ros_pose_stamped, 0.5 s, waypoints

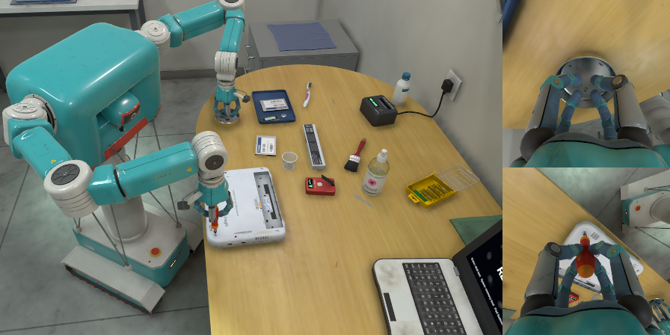R 566 -204 876, -1 3 -100, -47 88 3, 17, tips 0 -16 121, 14 0 122, 0 14 122, -16 0 122. L 332 293 775, 0 0 -100, 58 -82 0, 22, tips 0 17 123, 18 0 123, 0 -18 123, -18 0 123. Base. Camera 921 -764 1674, -30 65 -69, 90 44 3
right_pose: {position: {x: 0.5664, y: -0.2042, z: 0.8756}, orientation: {x: 0.243, y: -0.970, z: -0.015, w: 0.002}}
right_gripper: {position: 0.0166}
right_thumb: {thumb_x: 0.0000, thumb_y: -0.0156, thumb_z: 0.1215}
right_index: {index_x: 0.0139, index_y: 0.0000, index_z: 0.1220}
right_middle: {middle_x: 0.0000, middle_y: 0.0144, middle_z: 0.1219}
right_ring: {ring_x: -0.0162, ring_y: 0.0000, ring_z: 0.1219}
left_pose: {position: {x: 0.3323, y: 0.2927, z: 0.7751}, orientation: {x: -0.953, y: -0.302, z: 0.001, w: 0.001}}
left_gripper: {position: 0.0219}
left_thumb: {thumb_x: 0.0000, thumb_y: 0.0175, thumb_z: 0.1228}
left_index: {index_x: 0.0178, index_y: 0.0000, index_z: 0.1230}
left_middle: {middle_x: 0.0000, middle_y: -0.0179, middle_z: 0.1234}
left_ring: {ring_x: -0.0176, ring_y: 0.0000, ring_z: 0.1234}
base: {forward: 0.0000, left: 0.0000, turn_left: 0.000}

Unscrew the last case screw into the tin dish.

right_pose: {position: {x: 0.5676, y: -0.2057, z: 0.8721}, orientation: {x: 0.740, y: -0.672, z: -0.012, w: 0.007}}
right_gripper: {position: 0.0019}
right_thumb: {thumb_x: 0.0000, thumb_y: 0.0149, thumb_z: 0.0979}
right_index: {index_x: -0.0249, index_y: 0.0065, index_z: 0.0861}
right_middle: {middle_x: 0.0050, middle_y: -0.0246, middle_z: 0.0850}
right_ring: {ring_x: 0.0228, ring_y: 0.0080, ring_z: 0.0874}
left_pose: {position: {x: 0.3325, y: 0.2924, z: 0.7751}, orientation: {x: -0.953, y: -0.302, z: 0.001, w: 0.001}}
left_gripper: {position: 0.0218}
left_thumb: {thumb_x: 0.0000, thumb_y: 0.0170, thumb_z: 0.1228}
left_index: {index_x: 0.0179, index_y: 0.0000, index_z: 0.1230}
left_middle: {middle_x: 0.0000, middle_y: -0.0180, middle_z: 0.1234}
left_ring: {ring_x: -0.0177, ring_y: 0.0000, ring_z: 0.1233}
